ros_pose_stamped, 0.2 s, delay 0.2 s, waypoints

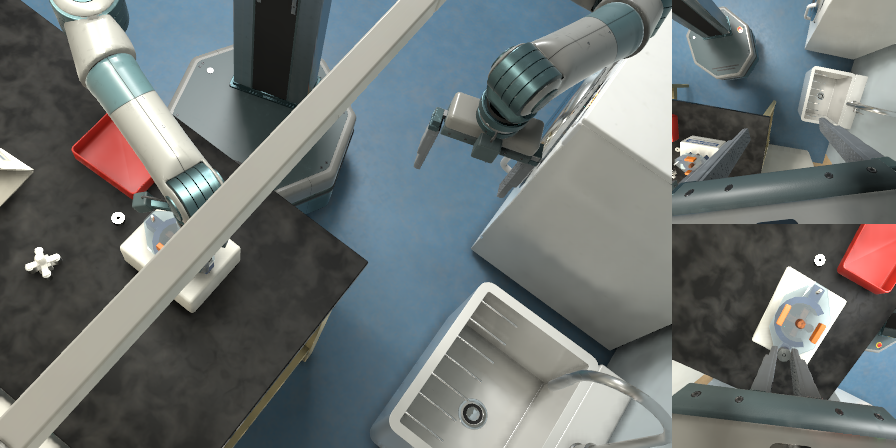R 707 132 129, 0 0 -100, -100 -2 0, 24. L 503 488 335, 1 0 -100, 0 100 0, 128. Camera 1070 331 1282, -40 0 -92, -30 94 13
right_pose: {position: {x: 0.7071, y: 0.1323, z: 0.1289}, orientation: {x: -0.712, y: 0.702, z: 0.000, w: 0.001}}
right_gripper: {position: 0.0238}
left_pose: {position: {x: 0.5032, y: 0.4884, z: 0.3354}, orientation: {x: 0.000, y: 1.000, z: 0.000, w: 0.003}}
left_gripper: {position: 0.1280}

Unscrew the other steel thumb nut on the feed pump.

right_pose: {position: {x: 0.7076, y: 0.1319, z: 0.1282}, orientation: {x: -0.967, y: 0.255, z: 0.001, w: 0.000}}
right_gripper: {position: 0.0138}
left_pose: {position: {x: 0.5036, y: 0.4885, z: 0.3351}, orientation: {x: -0.001, y: 1.000, z: 0.000, w: -0.001}}
